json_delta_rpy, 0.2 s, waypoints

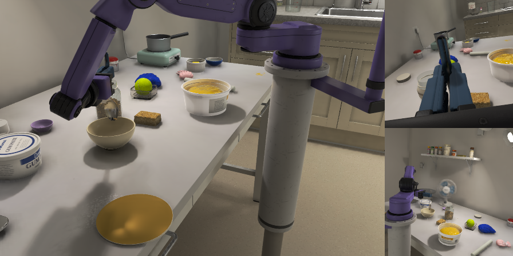R 477 -136 207, -50 -87 2, -87 50 0, 10. Camera 573 745 462, -32 -84 -43, -94 35 0

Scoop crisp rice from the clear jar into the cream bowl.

{"arm": {"position": {"x": -10.5, "y": -28.1, "z": 60.0}, "rotation": {"roll": 10.6, "pitch": -5.8, "yaw": -1.8}, "grip": 0.00}}
